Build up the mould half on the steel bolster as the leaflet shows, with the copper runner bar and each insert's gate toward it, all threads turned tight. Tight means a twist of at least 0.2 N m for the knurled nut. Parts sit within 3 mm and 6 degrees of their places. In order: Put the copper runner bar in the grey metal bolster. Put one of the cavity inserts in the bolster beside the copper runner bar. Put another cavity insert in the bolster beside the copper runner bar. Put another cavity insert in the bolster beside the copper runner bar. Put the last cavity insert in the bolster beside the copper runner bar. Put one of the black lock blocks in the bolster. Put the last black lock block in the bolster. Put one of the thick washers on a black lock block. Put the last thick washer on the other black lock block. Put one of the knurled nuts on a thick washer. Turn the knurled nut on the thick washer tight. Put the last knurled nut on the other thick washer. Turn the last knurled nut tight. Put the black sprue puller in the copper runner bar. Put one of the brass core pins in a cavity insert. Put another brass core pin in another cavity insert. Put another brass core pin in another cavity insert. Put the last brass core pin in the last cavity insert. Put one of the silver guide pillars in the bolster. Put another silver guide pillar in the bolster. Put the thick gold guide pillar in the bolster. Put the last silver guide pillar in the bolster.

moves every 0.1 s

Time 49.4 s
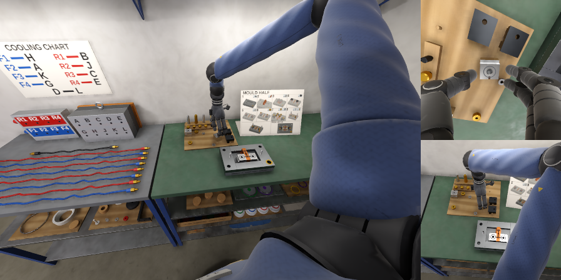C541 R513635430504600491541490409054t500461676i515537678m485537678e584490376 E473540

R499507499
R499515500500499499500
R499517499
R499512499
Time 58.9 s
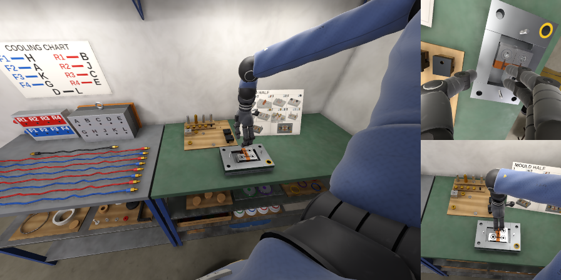C541 R542625398503600492535491407053t500461676i515537678m485537678e623488355 E473540

R462497519501481501500e460491521
R462498520501481501500
R461498520502482501500
R461498520501482501500e461497518
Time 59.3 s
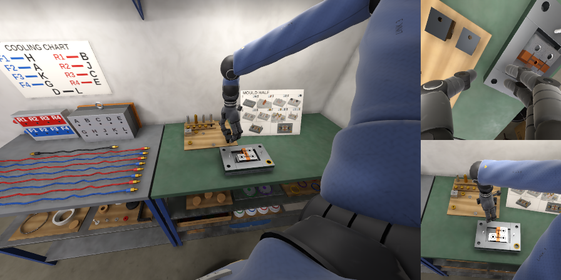C541 R526625407505600494559492420054t500461676i515537678m485537678e604483364 E473540

R461498520501481501500e469510521
R461499520501482501500e469511520
R462499520501482501500e469512519
R461497520501482501500e468514519
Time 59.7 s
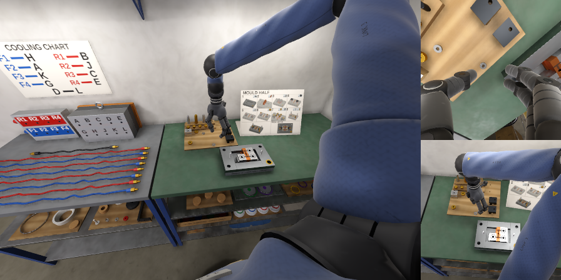C541 R510625416506600496579493439054t500461676i515537678m485537678e589485372 E473540

R461498520501482500500e465512517
R460498520501482500500e465515518
R460498520501481500500e464513516
R462499520501481500500e465515515
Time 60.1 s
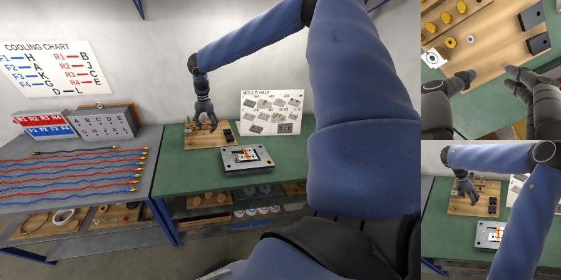C541 R493625425507600497592492462054t500461676i515537678m485537678e574490379 E473540

R462499520501482500500e471529519
R463499519501483500500e481546524
R466500518501484500500e483556526
R474501513501487500500e487548520
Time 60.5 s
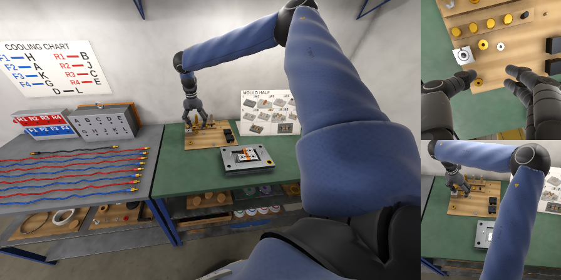C541 R478624434508600499599492487054t500461676i515537678m485538678e564505387 E473540

R487501506e493528511
R496498500501498500500e497510504
R500497498
hold
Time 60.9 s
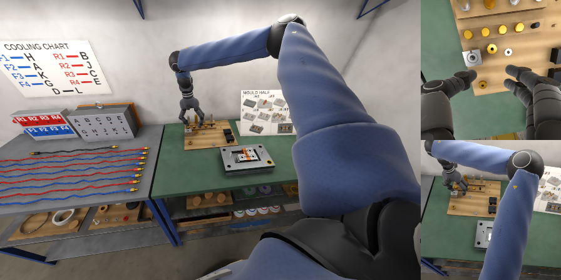C541 R475625436508600500599492493054t500461676i515537678m485538678e563512390 E473540

hold
hold
hold
E509502
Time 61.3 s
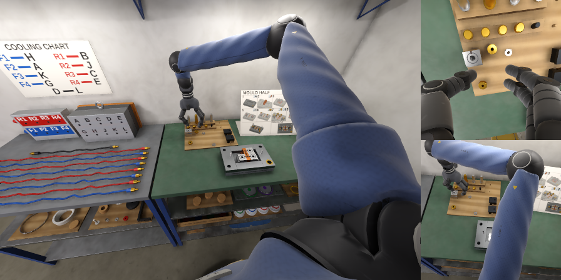C541 R475625436508600500599492493054t500461676i515537678m485538678e563512390 E473540

E528506
E555513
E584519
E611526
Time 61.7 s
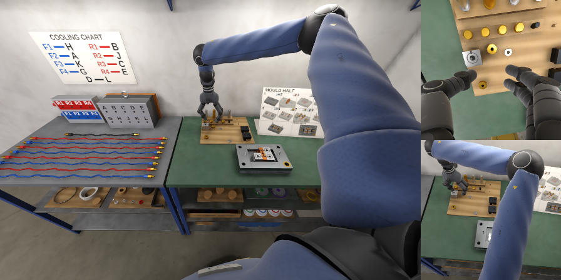C543 R513624438508600499597492475054t500461676i515537678m485538678e591511376 E484542

E635531
E654535
E666538
E673540
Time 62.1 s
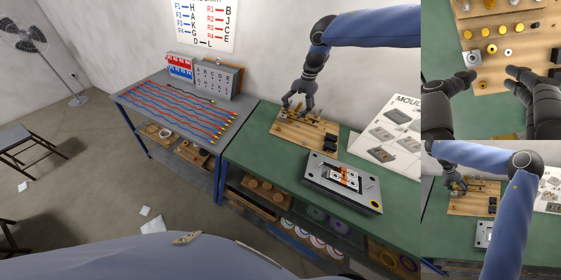C551 R631622394506600495565492424054t500461676i515537678m485538678e659508298 E519550

E673540
E667539
E655536
E636531
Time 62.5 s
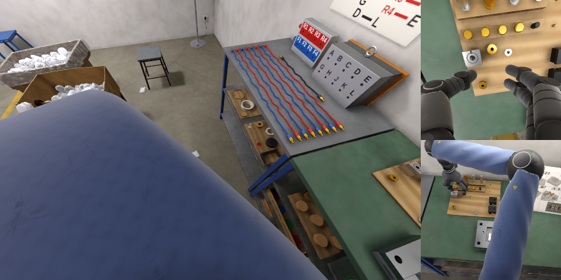C559 R702619286502600492507492401054t500461676i515537678m485538678e668505192 E555559

E612525
E583519
E552512
hold
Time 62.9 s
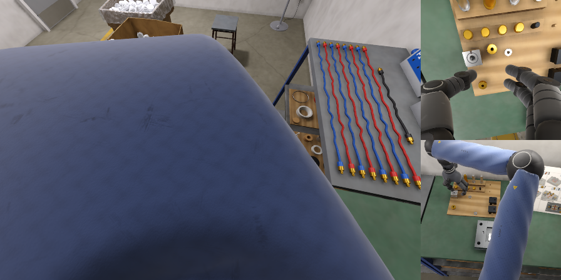C565 R704617186498600492459492409054t500461676i515537678m485538678e629504119 E584565

hold
hold
hold
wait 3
E493499
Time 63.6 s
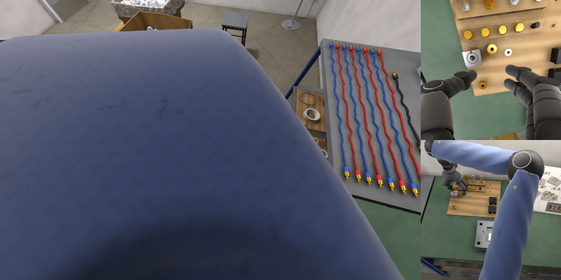C566 R702617178497600492455492411054t500461676i515537678m485538678e625503115 E586566

E477495
E453491
E426485
E399480
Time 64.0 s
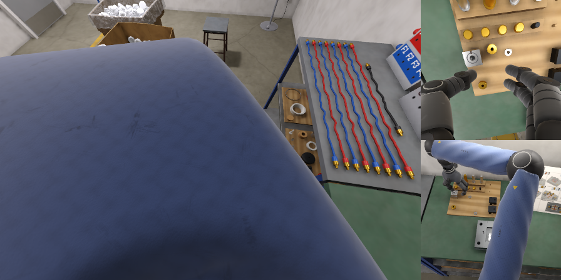C564 R708617210499600492470492405054t500461676i515537678m485538678e642504135 E577564

E375475
E355471
E339468
E328466
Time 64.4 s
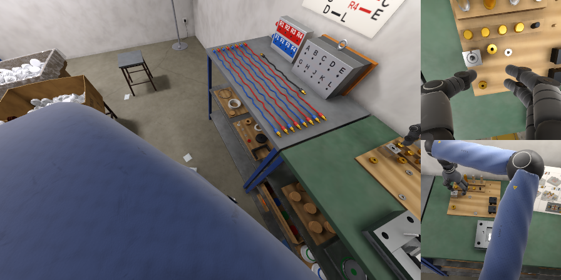C559 R695619308502600492518492402054t500461676i515537678m485538678e672505211 E549559

E322465
E322464
E326465
E336467
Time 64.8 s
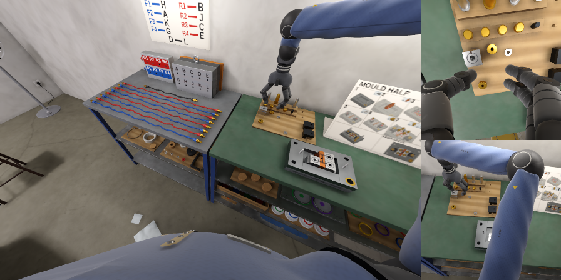C549 R573622426507600497585492448054t500461676i515537678m485538678e630508344 E501549

E351470
E370474
E394479
E420484
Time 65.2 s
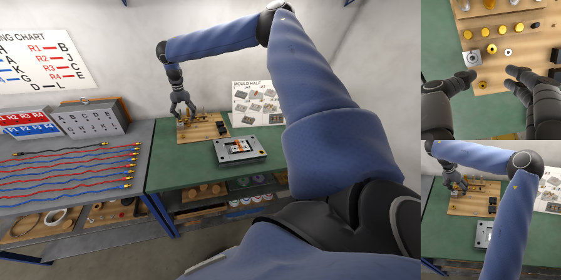C543 R451624432508600501600492504054t500461676i515537678m485538678e544511396 E467542

E449490
hold
hold
hold
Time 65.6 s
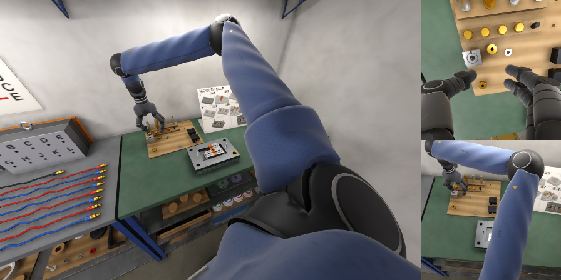C541 R417625420507600503597492522054t500461676i515537678m485538678e515512401 E457540

hold
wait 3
R502498499 B500500501
R505498501500501500500 B500500503
R509498503500502500500 B500500506
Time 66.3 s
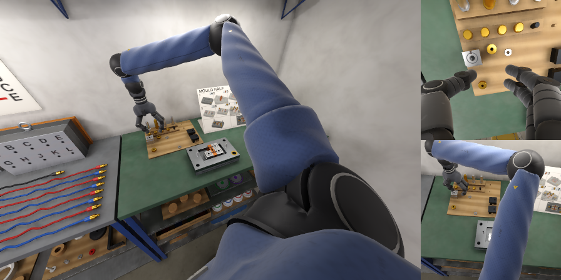C541 R417625421507600503597492521054t500461676i515537678m485538678e515511401 E456540

R514498504500502500500 B500500509
R518498506500502500500 B500500512
R521499508500503500500e518506505 B500500515
R524499509500504500500e520507505 B500500517
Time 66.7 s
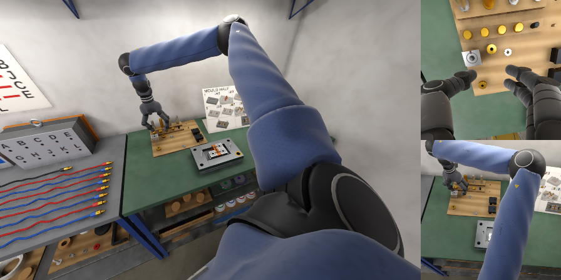C541 R425625424507600502598493517054t500461676i515537678m485538678e523512402 E456540

R528499510500504499500e523504504 B500500519
R530498510500504500500e525504504 B500500521
R532498509500504500500e527505504 B500500522
R533499510500504500500e528505503 B500500523
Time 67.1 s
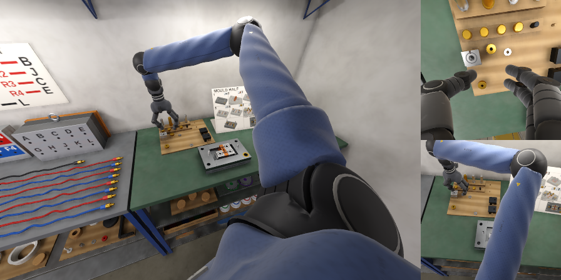C541 R438625429507600502599493511054t500461676i515537678m485538678e535513403 E456540

R534498510500505500500e528504502 B500500524
R534498509500505499500e528506502 B500500524
R533498508500505499500e527508502 B500500523
R532499507500504499500 B500500522
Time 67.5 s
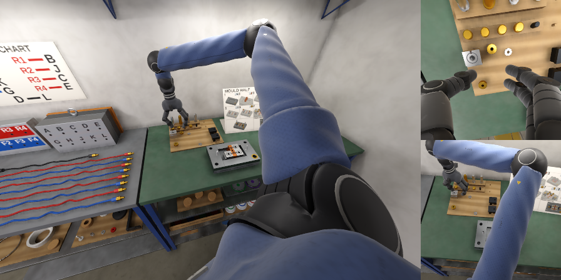C541 R452625433508600501600492504054t500461676i515537678m485538678e548514404 E456540

R530499506500504500500 B500500520
R527498505500504500500 B500500519
R525497504500503500500 B500500517
R521498503500502499500 B500500514
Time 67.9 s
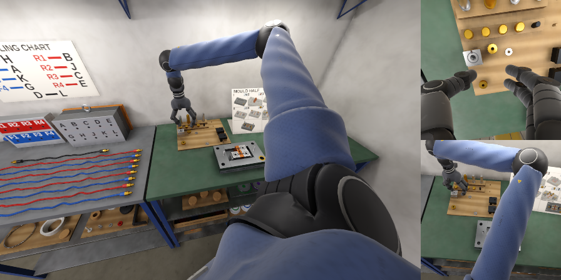C541 R464625436508600500600492499054t500461676i515537678m485538678e558515403 E456540

R517499502500502499500e513507500 B500500511
R512498501501502500500 B500500509
R508499500 B500500506
R504498499
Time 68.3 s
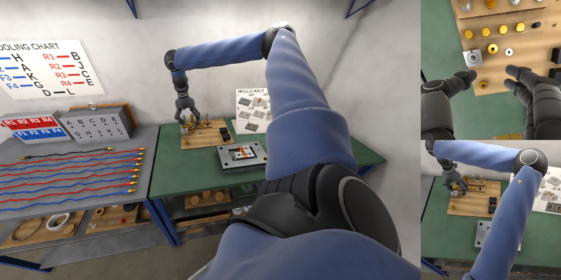C541 R468625436508600501600492497054t500461676i515537678m485538678e563516403 E456540

R501498499
hold
hold
R493496502500498500500e489492499
R486494505500495500500e478483498
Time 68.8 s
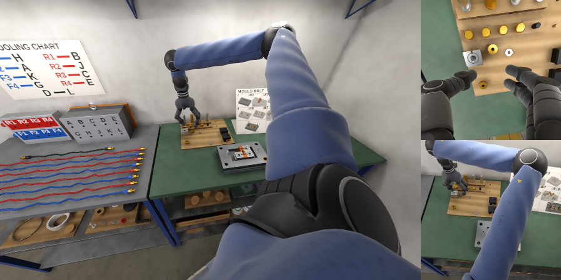C541 R468625437508600501600492498054t500461676i515537678m485538678e561515402 E456540

R479494508500492499500e468479497
R477500510500491499500e464480497
R481511509500490499500e465482496
R488520505500490499500e470486496
